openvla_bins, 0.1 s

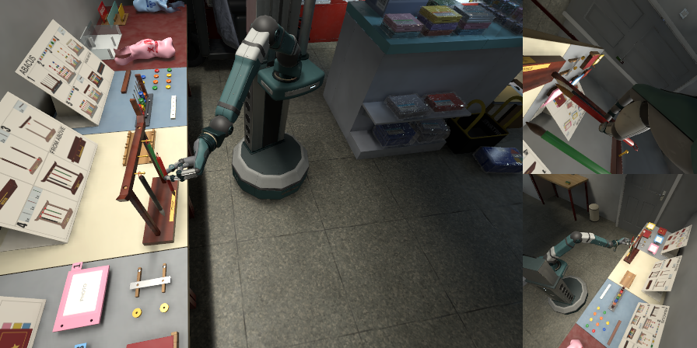R -267 -1 721, -89 32 -31, 45 70 -56, 0, tips 15 38 124, 16 59 126, 6 45 63. Base. Camera 1576, 4 -60 -80

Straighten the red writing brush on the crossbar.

127 128 127 128 128 128 0 128 128 128 128 128 128 128 128 128 128 128 128
